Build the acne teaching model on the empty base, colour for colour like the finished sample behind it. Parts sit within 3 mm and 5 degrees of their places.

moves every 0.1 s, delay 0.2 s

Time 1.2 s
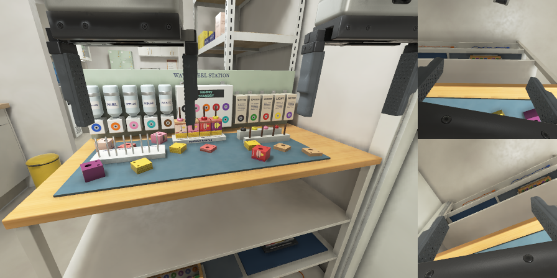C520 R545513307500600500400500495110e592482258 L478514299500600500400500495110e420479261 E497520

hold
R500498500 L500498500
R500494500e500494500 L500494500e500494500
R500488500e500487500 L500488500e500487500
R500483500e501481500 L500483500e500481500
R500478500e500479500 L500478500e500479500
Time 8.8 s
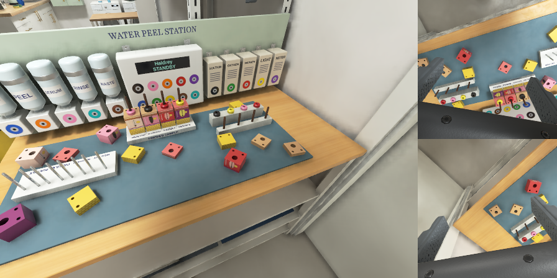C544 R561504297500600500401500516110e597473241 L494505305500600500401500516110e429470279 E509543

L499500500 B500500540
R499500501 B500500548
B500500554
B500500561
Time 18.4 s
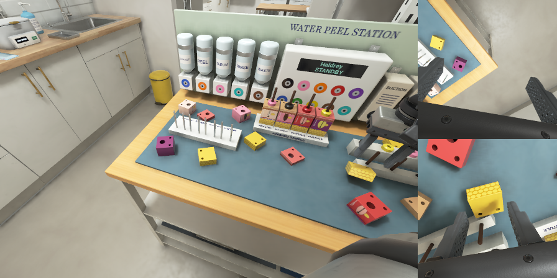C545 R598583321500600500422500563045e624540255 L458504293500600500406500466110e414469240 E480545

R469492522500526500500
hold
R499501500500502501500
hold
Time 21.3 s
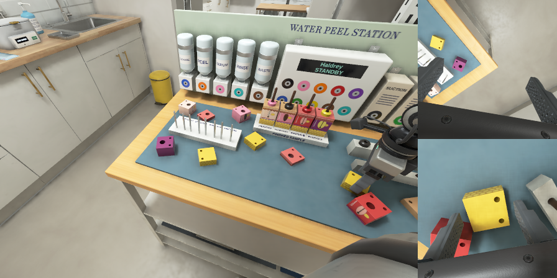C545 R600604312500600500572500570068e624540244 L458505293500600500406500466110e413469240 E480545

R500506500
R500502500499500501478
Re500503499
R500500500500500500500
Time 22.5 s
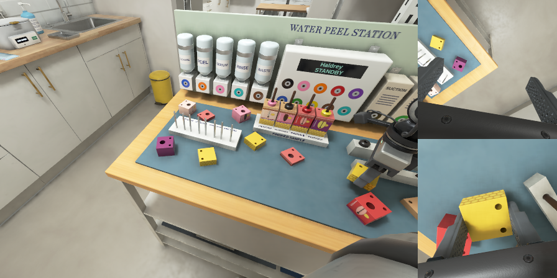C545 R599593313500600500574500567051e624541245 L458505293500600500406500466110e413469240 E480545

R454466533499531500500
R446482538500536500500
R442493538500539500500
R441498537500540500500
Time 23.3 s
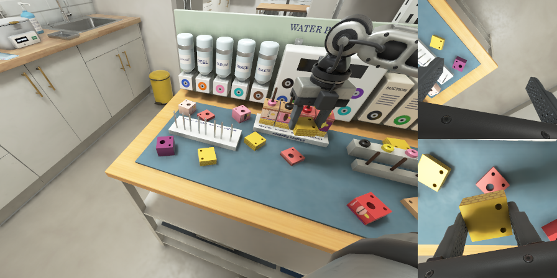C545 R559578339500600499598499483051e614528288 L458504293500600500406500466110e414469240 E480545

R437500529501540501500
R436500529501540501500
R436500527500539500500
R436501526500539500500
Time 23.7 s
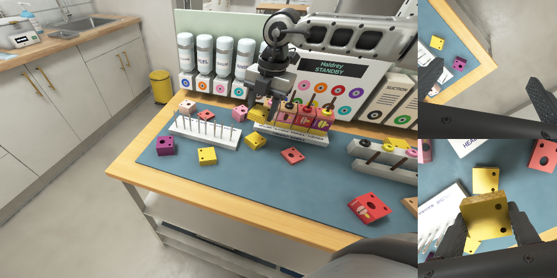C545 R530577354500600500568500427051e589521313 L458504293500600500406500466110e414469240 E480545

R435500524501540500500
R434500523501540500500
R433500521501539500500
R435501519501538500500
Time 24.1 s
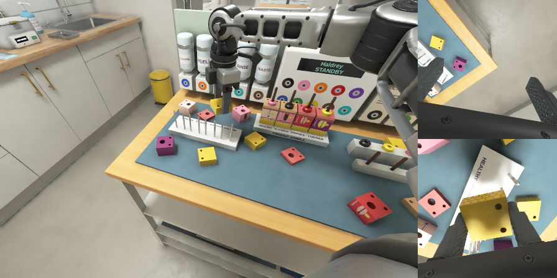C545 R502577364501600499517499402051e561520323 L458504293500600500406500466110e414469240 E480545

R445502516501533500500
R458505512501526501500
R476509508501515501500
R491512504501506500500
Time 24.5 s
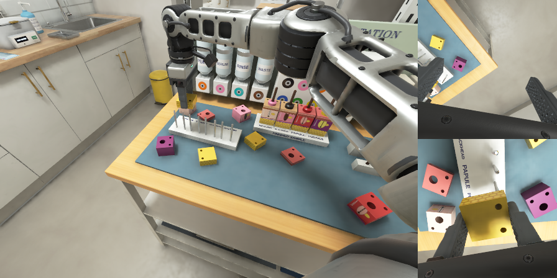C545 R478579370500600499470499404051e532523322 L458504293500600500406500466110e414469240 E480545

R499508502501502500500
R501503501
hold
hold
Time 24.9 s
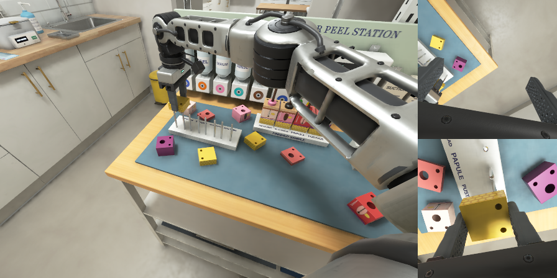C545 R475582371500600500465500406051e528525321 L458504293500600500406500466110e414469240 E480545

R501502500
R502505500
R501506500
R500507501
R500509500
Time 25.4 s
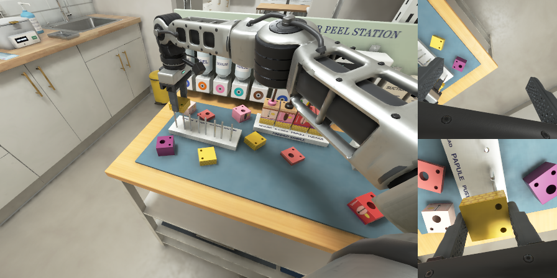C545 R476583371500600500465500406051e529526322 L458504293500600500406500466110e414469240 E480545

R500513500
R501520500
R500526500
R500529500
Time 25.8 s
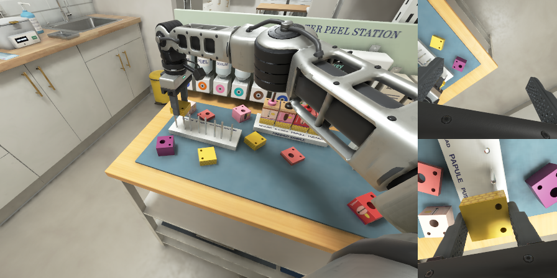C545 R476588371500600500465500406051e528529322 L458504293500600500406500466110e414469240 E480545

R500529500
R500523500
R500515500
R500507500
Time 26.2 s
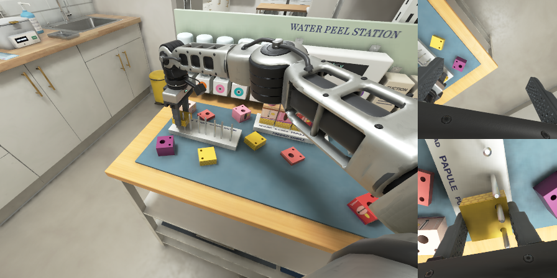C545 R476600371500600500465500406051e527535321 L458504293500600500406500466110e414469240 E480545

hold
hold
R500500500500500500513
R500498500
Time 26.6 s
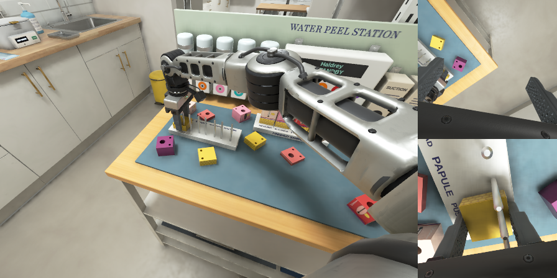C545 R476602371500600500465500406051e527536321 L458504293500600500406500466110e414469240 E480545

R500489500
R500475500
R500460500
R502449500
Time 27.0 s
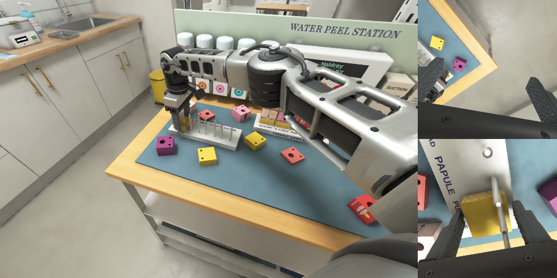C545 R476598371500600500465500406064e528533322 L458504293500600500406500466110e414469240 E480545

R510444499500502500500
R521444497500504500504
R538449495
R553457493499499500500e557471502
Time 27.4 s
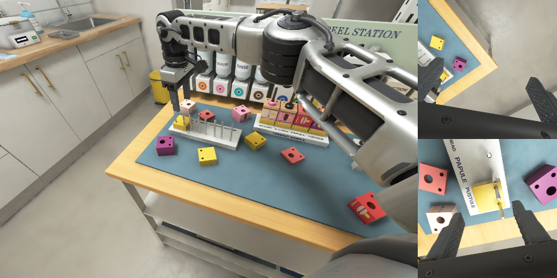C545 R480575371500600501462500407066e535521323 L458504293500600500406500466110e414469240 E480545

R564473492
R569488491
R570498491499502500500
R571500491499505500500
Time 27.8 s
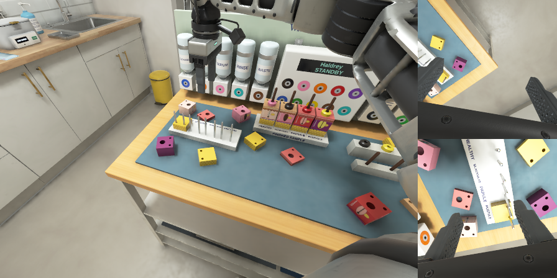C545 R505563367500600500463500407068e562512322 L458504293500600500406500466110e413469240 E480545

R571501491500508499500
R571501491500510499500
R570501491499512500500
R570501491499513500500
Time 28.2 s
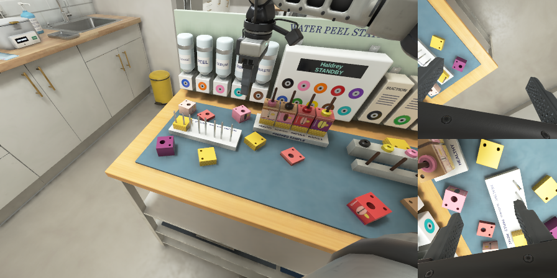C545 R535562363500600501454500411068e587515313 L458504293500600500406500466110e413469240 E480545

R570500491499515499500
R570500491500517499500
R570500491500519500500
R570501491500520500500
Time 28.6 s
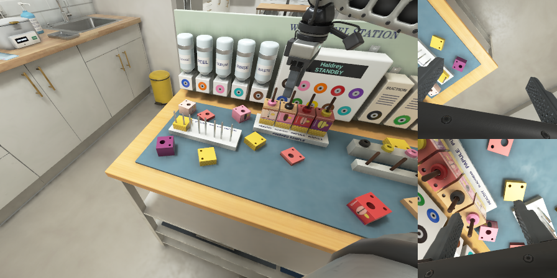C545 R565562359500600500435500424068e605520300 L458504293500600500406500466110e413469240 E480545

R570502491500521499500
R569505491500522499500
R568515491499522500500
R567526492499521500500
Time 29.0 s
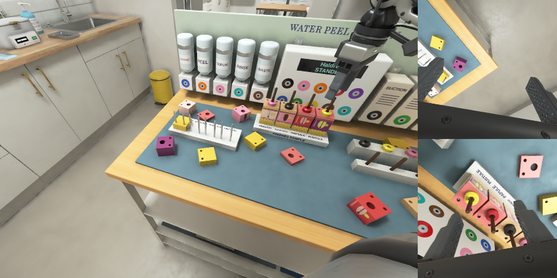C545 R591563356500600500417500444068e613525290 L458504293500600500406500466110e413469240 E480545

R565535492500520499500
R563539492500521499500
R562542492500522499500
R561542493500523499500
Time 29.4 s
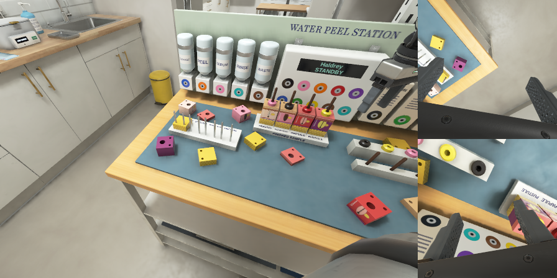C545 R622577351499600500403499476068e619531280 L458504293500600500406500466110e413469240 E480545

R559541493500525500500
R555539493500527500500
R544530495501522499500
R530520498501514499500e487501523 Le500500501
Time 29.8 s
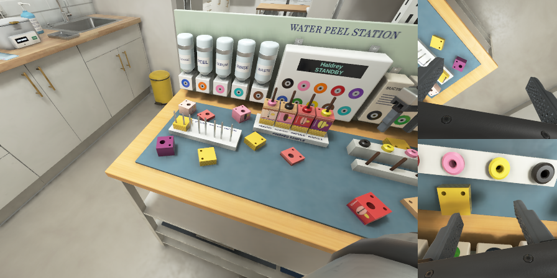C545 R648594348499600499401499512068e617531284 L458504293500600500406500466110e413469240 E480545

R515510501501506499500
R506502503501502499500
hold
hold
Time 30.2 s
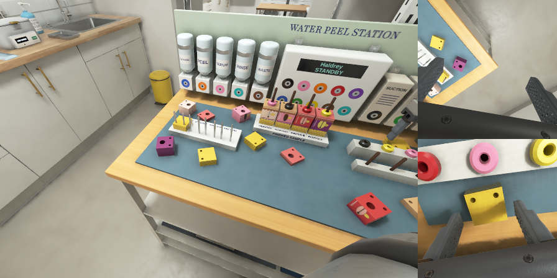C545 R656600347500600500403500525068e613532290 L458505293500600500406500466110e413469240 E480545

hold
R499500500
R499505500
R500514501
R500520502
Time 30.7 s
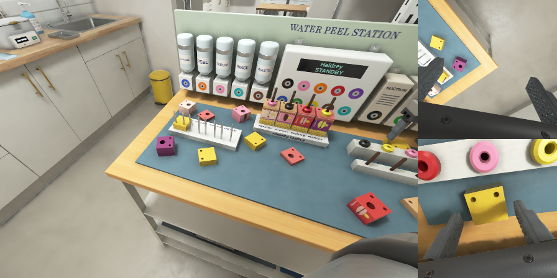C545 R656600347500600500403500525068e613532290 L458505293500600500406500466110e413469240 E480545

R500519501
R500513500
R500506500
R500502501500500500475
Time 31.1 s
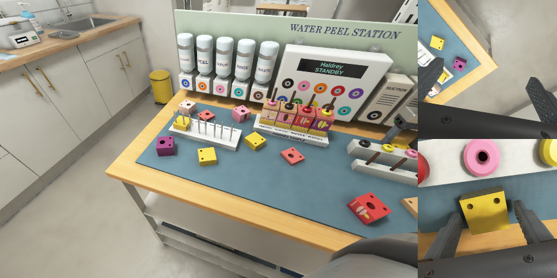C545 R656607347500600500403500525068e611535293 L458505293500600500406500466110e413469240 E480545

hold
hold
hold
hold
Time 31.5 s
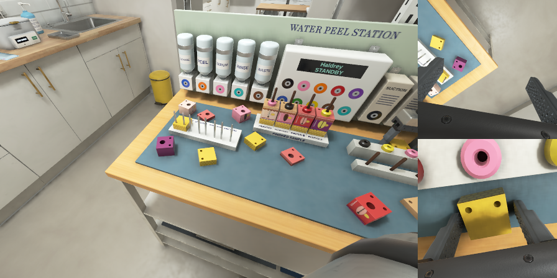C545 R656609348500600500403500525068e610536294 L458505293500600500406500466110e413469240 E480545

hold
hold
hold
R500495499500500500490
R500484499
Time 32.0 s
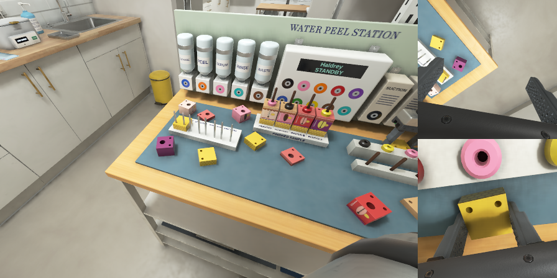C545 R656608348500600500403500525051e610536294 L458505293500600500406500466110e413469240 E480545

R496470499500496500500
R490457499500489500500
R482448498500480500500
R474445497500470500500
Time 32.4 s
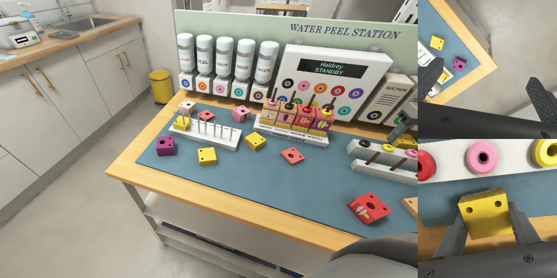C545 R654597347500600500402500518051e615531287 L458505293500600500406500466110e413469240 E480545

R470450497500463500500
R468463497499461500500
R466478497499460500500
R466491497499460500500
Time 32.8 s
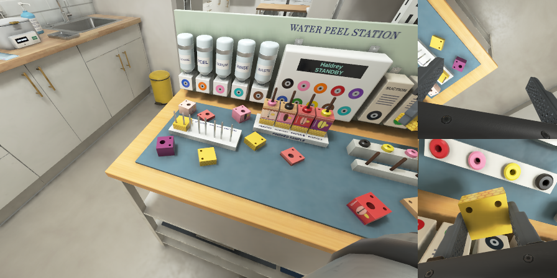C545 R642577346500600500405500470051e620531278 L458505293500600500406500466110e413469240 E480545

R467498497500461501500
R467500497499461501500
R467500498499460501500
R467500499500460500500
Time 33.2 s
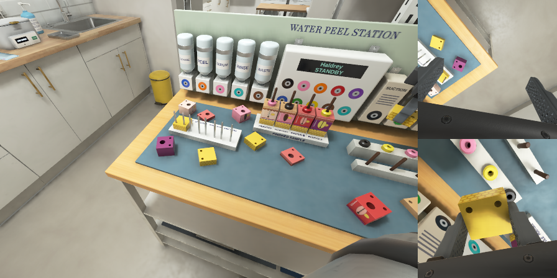C545 R628574345500600500437500422051e621533274 L458505293500600500406500466110e413469240 E480545

R467500499500461501500
R468500499500461501500
R468500499500461500500
R468500500500461500500
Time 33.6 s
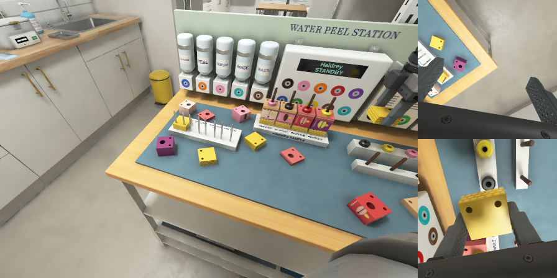C545 R616574344500600500483500401051e621533274 L458505293500600500406500466110e413469240 E480545

R468500500500461500500
R468500500500461501500
R468500500500461501500
R468500501500460500500
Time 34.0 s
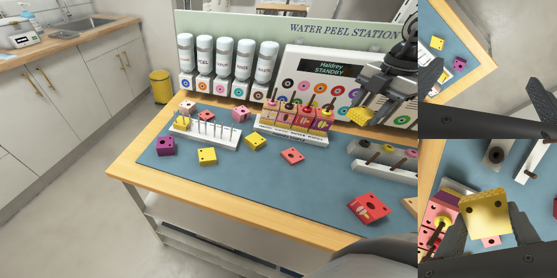C545 R601574344500600500546500411051e620532276 L458505293500600500406500466110e413469240 E480545

R468500501500460500500
R469499501500461500500
R470499502500461500500
R469500502500461501500
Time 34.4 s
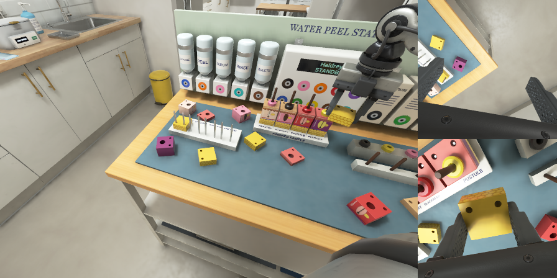C545 R587574345500600500588500452051e619530281 L458505293500600500406500466110e413469240 E480545

R469500502500461501500e492491515 Le500500500
R469500502500461500500
R470498503500461500500
R469501503500460500500
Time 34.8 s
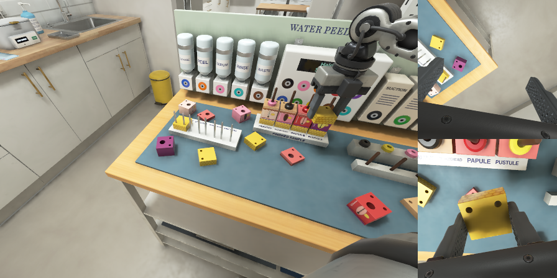C545 R576574346500600500600500500051e616528285 L458505293500600500406500466110e413469240 E480545

R469500504500460500500
R469500503500461500500
R470500504500461501500
R470500504500461501500
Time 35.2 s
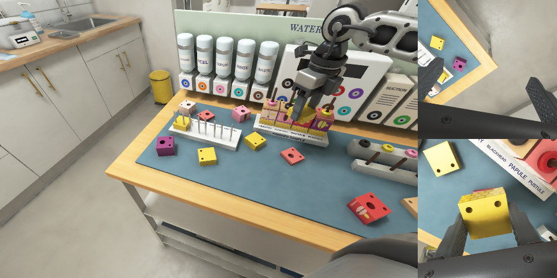C545 R561574347501600500579500561051e610524295 L458505293500600500406500466110e413469240 E480545

R470500505500461500500e483491518
R470499505500461500500
R470499505500460500500
R470500505500460501500
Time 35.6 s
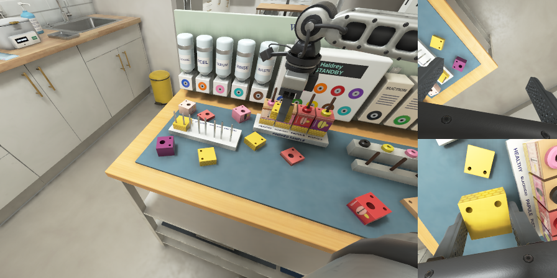C545 R548574349500600500533500594051e603521302 L458505293500600500406500466110e413469240 E480545

R471500506500461501500
R471500506500461500500
R471500506500461500500e476494516
R470500506500460500500
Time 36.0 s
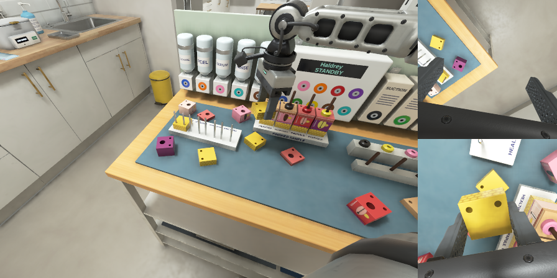C545 R536575352500600500475500597051e594520310 L458505293500600500406500466110e413469240 E480545

R471499507501460501500
R471500507501461501500
R473504507500463500500
R476512506500467500500
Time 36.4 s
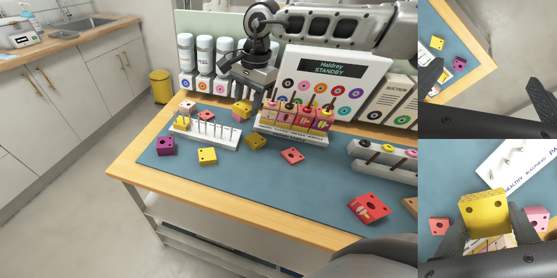C545 R523574354499600500426500568051e584518316 L458504293500600500406500466110e413469240 E480545

R483518505500476500500
R491518503500487500500
R496513501500495500500
R499506500
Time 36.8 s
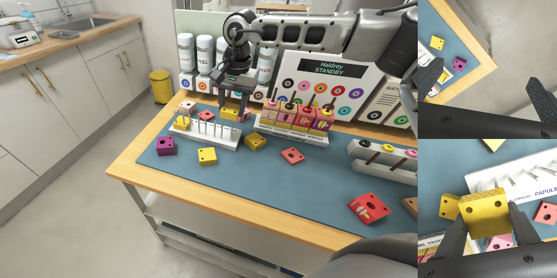C545 R515581356500600499407500537051e577521319 L458504293500600500406500466110e413469240 E480545

R500502500
hold
R501500500500500500500
R500501500
R500503501501499500500
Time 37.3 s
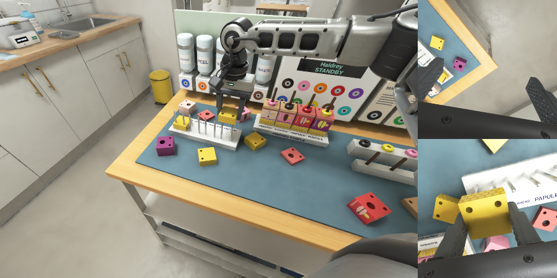C545 R515582357500600500407500536051e577522320 L458504293500600500406500466110e413469240 E480545

R500505501
R501506501
R501508500
R500511500e500501500
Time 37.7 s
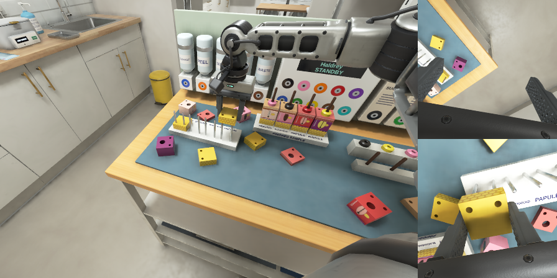C545 R515584357500600501406500535051e577523320 L458504293500600500406500466110e413469240 E480545

R500516500
R499522500
R500528500
R500529500
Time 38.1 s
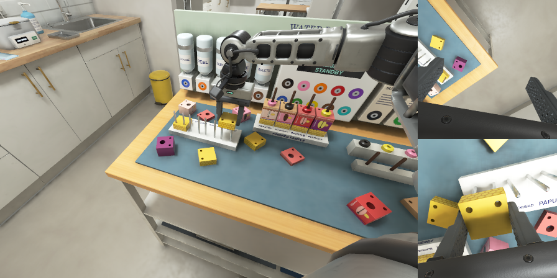C545 R515591357500600500406500535051e576525320 L458505293500600500406500466110e413469240 E480545

R500526500
R500520500
R500512500
hold
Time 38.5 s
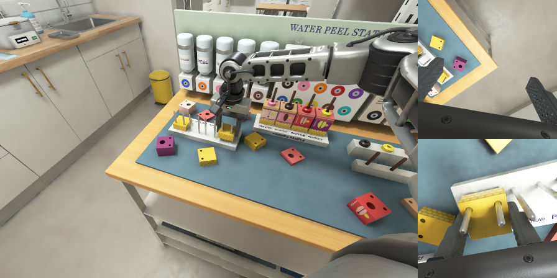C545 R515601357500600500406500535051e576529321 L458505293500600500406500466110e413469240 E480545

R500501500
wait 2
R500501500500500500513
R500498500
R500490500
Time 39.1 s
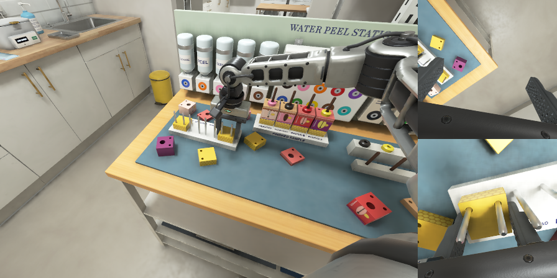C545 R515603357500600500406500535052e575530321 L458505293500600500406500466110e413469240 E480545

R500480500
R500467500
R500457500
R501458500499501500500e503481497
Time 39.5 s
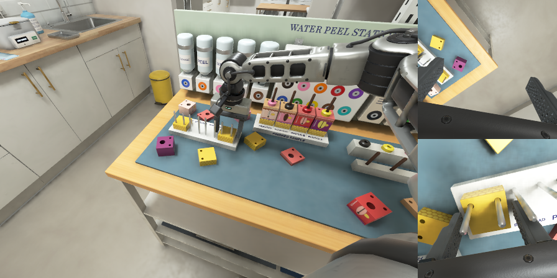C545 R515597357500600500406500535064e576527320 L458504293500600500406500466110e413469240 E480545

R504467499499503500504e503483497
R514484498500510500500
R526501497500518500500
R538517495500526500500
